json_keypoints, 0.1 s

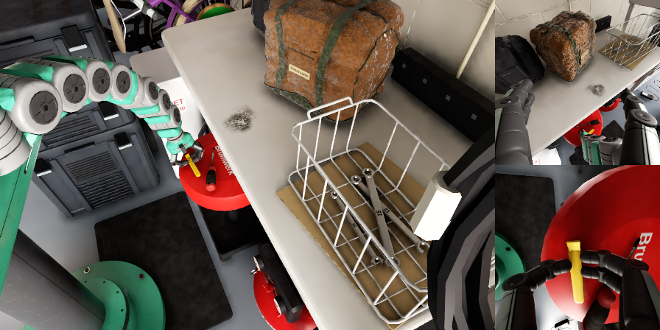R 498 345 478, 19 5 -98, 95 25 19, 10, tips 0 -16 130, 12 11 131, -12 12 130. L 538 328 1070, 78 -26 -57, -40 -91 -13, 126, tips 0 75 145, 12 -74 147, -12 -74 147. Camera 571 -488 1385, 10 64 -76, 97 -22 -5
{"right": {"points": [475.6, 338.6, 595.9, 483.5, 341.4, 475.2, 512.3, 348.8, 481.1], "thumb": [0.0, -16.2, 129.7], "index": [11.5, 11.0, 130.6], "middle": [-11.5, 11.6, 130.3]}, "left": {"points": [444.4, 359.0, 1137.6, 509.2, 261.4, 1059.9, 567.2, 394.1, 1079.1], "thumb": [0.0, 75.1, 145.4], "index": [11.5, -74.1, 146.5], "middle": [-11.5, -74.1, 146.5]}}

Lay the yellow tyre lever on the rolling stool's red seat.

{"right": {"points": [476.6, 338.7, 593.8, 489.4, 342.8, 474.2, 508.4, 347.7, 478.1], "thumb": [0.0, -12.9, 127.9], "index": [11.5, 8.3, 129.4], "middle": [-11.5, 8.9, 128.7]}, "left": {"points": [444.3, 359.1, 1137.6, 509.2, 261.6, 1060.0, 567.1, 394.4, 1079.2]}}
